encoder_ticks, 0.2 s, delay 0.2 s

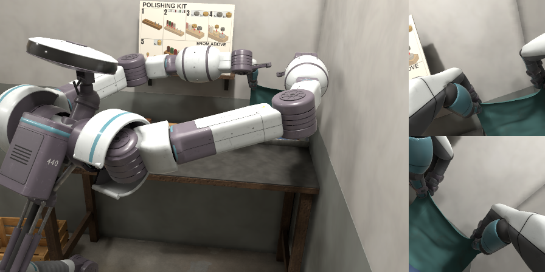R joints -32 127 72 74 100 -32 -11, 1005 -388 1072, 44 0 -90, 80 46 40, 0, tips 20 49 154, 32 62 155, 6 62 155. L joints 134 -1 -84 72 34 -94 99, 932 -215 1074, 46 -3 -89, -79 -47 -40, 0, tips 19 -48 154, 26 -65 155, 6 -62 153. Torso joints 278. Base. Camera -582 -867 1582, 78 46 -43, 52 -85 3
1688,3494,2869,2890,3191,1681,1923,0,20,49,154,32,62,155,6,62,155,3576,2035,1091,2864,2430,976,3177,0,19,-48,154,26,-65,155,6,-62,153,278,0,0,2048

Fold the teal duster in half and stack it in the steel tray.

1677,3498,2869,2885,3192,1700,1924,0,24,72,145,29,46,148,7,54,151,3570,2033,1083,2856,2418,981,3179,0,24,-73,144,28,-46,147,7,-57,151,278,0,0,2048
